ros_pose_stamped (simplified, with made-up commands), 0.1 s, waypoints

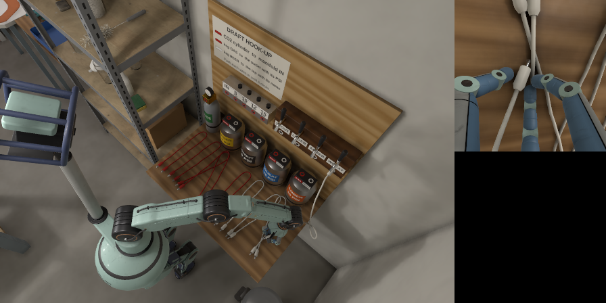R 391 -427 27, -23 18 -96, 46 89 6, 20, tips 0 -34 147, 9 5 147, -8 5 147. Base. Camera 4 -505 1444, 36 33 -87, 68 -74 0
pose: {position: {x: 0.3913, y: -0.4266, z: 0.0266}, orientation: {x: -0.231, y: -0.961, z: -0.062, w: 0.136}}
gripper: {position: 0.0198}
thumb: {thumb_x: 0.0000, thumb_y: -0.0337, thumb_z: 0.1469}
index: {index_x: 0.0090, index_y: 0.0050, index_z: 0.1469}
middle: {middle_x: -0.0085, middle_y: 0.0049, middle_z: 0.1471}
base: {forward: 0.0000, left: 0.0000, turn_left: 0.000}

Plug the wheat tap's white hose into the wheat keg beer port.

pose: {position: {x: 0.3900, y: -0.4261, z: 0.0270}, orientation: {x: -0.233, y: -0.972, z: -0.031, w: 0.013}}
gripper: {position: 0.0204}
thumb: {thumb_x: 0.0000, thumb_y: -0.0330, thumb_z: 0.1462}
index: {index_x: 0.0106, index_y: 0.0054, index_z: 0.1475}
base: {forward: 0.0003, left: 0.0000, turn_left: 0.001}
